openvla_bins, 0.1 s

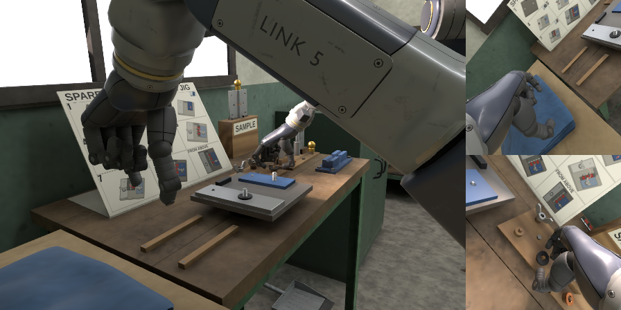R 119 43 944, 4 97 25, -96 -3 27, 27, tips 16 18 106, 16 76 108, 6 44 74, -10 40 66, -21 39 60. L -91 37 363, 4 97 25, 64 17 -75, 41, tips 15 -9 117, 15 -85 118, 6 -44 74, -10 -40 66, -21 -39 59. Base. Camera 296, -4 -97 -25

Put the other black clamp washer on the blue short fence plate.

128 128 128 128 128 128 67 128 130 128 128 127 128 128 128 128 128 128 128 128 128 128 128 128 128 128 128 128 108 128 128 128 128 128 128 128 128 128 128 128 128 128 128 128 128 128 128
